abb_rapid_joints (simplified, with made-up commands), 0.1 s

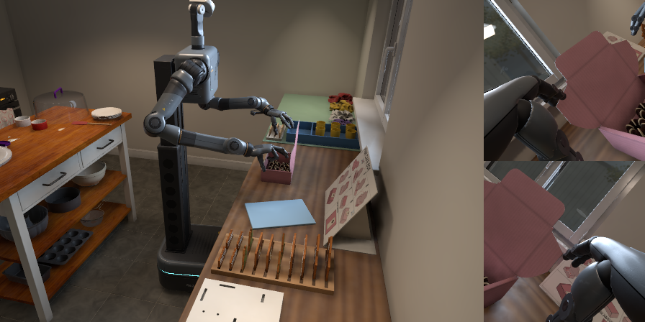R joints -34 43 -8 119 8 -3 25, 463 -330 161, 57 13 -81, 78 21 58, 96, tips 17 -13 122, 29 106 123, 6 107 125, -13 40 67. L joints -13 18 -24 123 33 -34 -22, 503 63 175, 44 -36 -82, -63 52 -57, 96, tips 17 13 122, 29 -105 124, 6 -107 125, -13 -40 67. Torso joints 841. Base. Camera 449 -1839 891, -8 90 -44, 99 10 2
T_ROB_R: MoveAbsJ [-33.9,43.4,-7.5,118.8,7.8,-2.8,25.3], v10, fine, tool0;
T_ROB_R: g_MoveTo 96.0;
T_ROB_R: Set_thumb [17.2,-12.9,121.7];
T_ROB_R: Set_index [29.1,106.4,123.2];
T_ROB_R: Set_middle [5.6,107.0,124.9];
T_ROB_R: Set_ring [-13.1,40.2,66.5];
T_ROB_L: MoveAbsJ [-12.8,18.0,-24.5,122.6,32.6,-33.7,-21.8], v10, fine, tool0;
T_ROB_L: g_MoveTo 96.0;
T_ROB_L: Set_thumb [17.1,13.2,121.8];
T_ROB_L: Set_index [29.0,-105.3,123.7];
T_ROB_L: Set_middle [5.6,-107.0,124.8];
T_ROB_L: Set_ring [-13.1,-39.8,66.9];
Set_torso [841.3];
Set_base [0.0,0.0,0.0];

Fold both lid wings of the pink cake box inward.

T_ROB_R: MoveAbsJ [-31.2,39.6,-8.1,111.9,7.8,6.3,22.6], v300, fine, tool0;
T_ROB_R: Set_thumb [17.4,-12.4,121.7];
T_ROB_R: Set_index [28.9,105.9,123.1];
T_ROB_R: Set_middle [5.6,106.9,125.0];
T_ROB_R: Set_ring [-13.2,40.2,66.3];
T_ROB_L: MoveAbsJ [-14.6,16.4,-23.0,119.5,33.2,-24.9,-23.5], v150, fine, tool0;
T_ROB_L: g_MoveTo 95.6;
T_ROB_L: Set_thumb [16.6,12.9,121.8];
T_ROB_L: Set_index [28.9,-105.7,123.8];
T_ROB_L: Set_middle [5.6,-107.5,124.7];
T_ROB_L: Set_ring [-13.2,-39.8,67.0];
